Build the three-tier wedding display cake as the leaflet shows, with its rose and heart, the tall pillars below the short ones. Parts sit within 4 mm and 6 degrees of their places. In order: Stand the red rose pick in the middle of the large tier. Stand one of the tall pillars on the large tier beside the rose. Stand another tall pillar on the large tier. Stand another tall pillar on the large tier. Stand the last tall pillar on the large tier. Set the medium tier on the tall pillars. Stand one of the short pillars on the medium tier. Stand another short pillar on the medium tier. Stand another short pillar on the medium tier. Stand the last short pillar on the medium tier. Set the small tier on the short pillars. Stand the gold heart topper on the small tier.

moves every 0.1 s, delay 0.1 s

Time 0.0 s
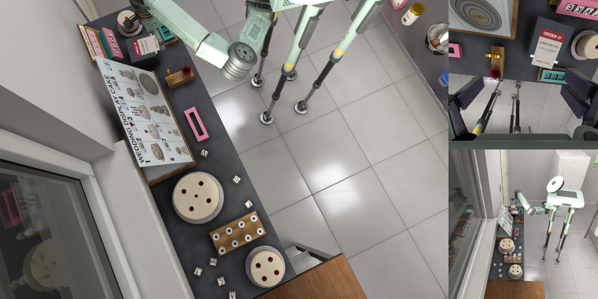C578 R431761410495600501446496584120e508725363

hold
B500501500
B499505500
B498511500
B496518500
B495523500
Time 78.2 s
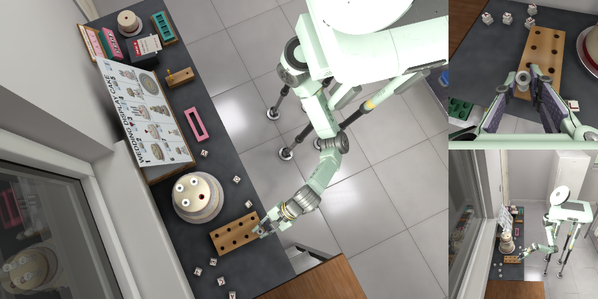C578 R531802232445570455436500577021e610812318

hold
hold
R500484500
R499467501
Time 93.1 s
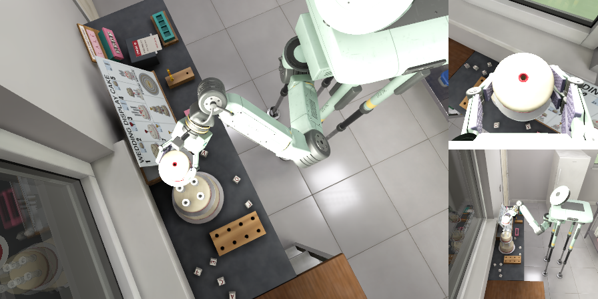C578 R464717277457569442420500559080e561727294

R517529461500491500500
R510536477500493500500e512524492
R504534489500496500500
R500521498
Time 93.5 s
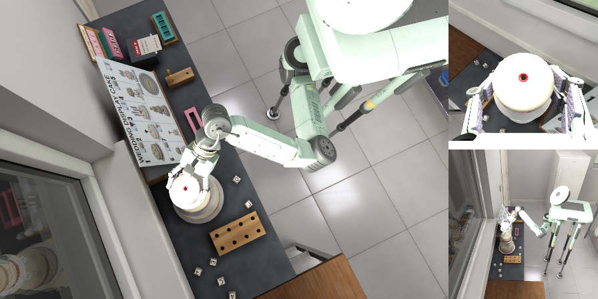C578 R470730263463568437413499550080e568736291

R500507500500499500500
hold
R500499501
hold
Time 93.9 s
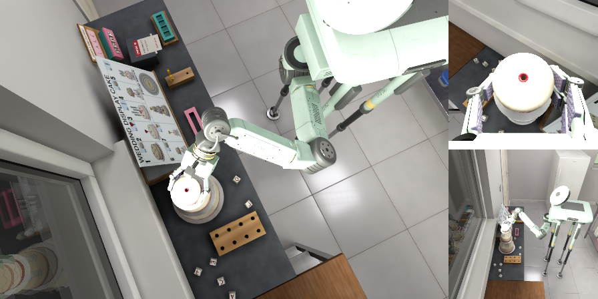C578 R470732263464569437413499549080e568737291

hold
hold
R500500501
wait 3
R500504500
R500508500500501500500
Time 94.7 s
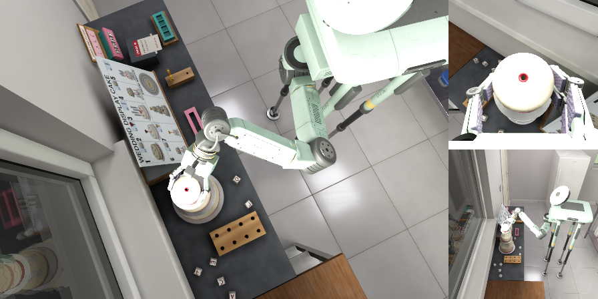C578 R470732264464568437413499549080e568737291

R500511500
R500511500
R500510500
R500509500
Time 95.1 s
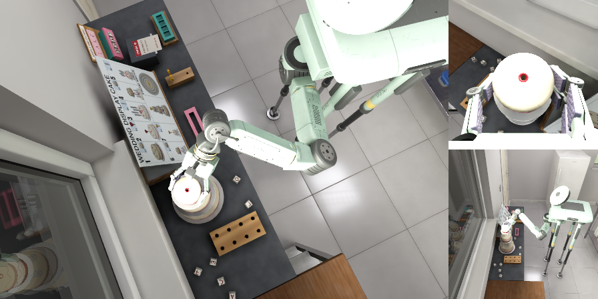C578 R470736264463568437413499550080e569740290

R500506500
hold
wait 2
R500501500500500500510
hold
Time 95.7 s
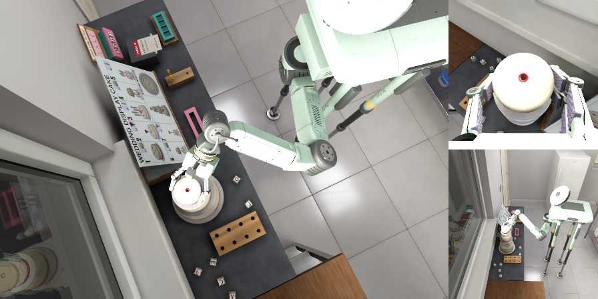C578 R470738264463568437413500550080e570741290

hold
hold
hold
hold
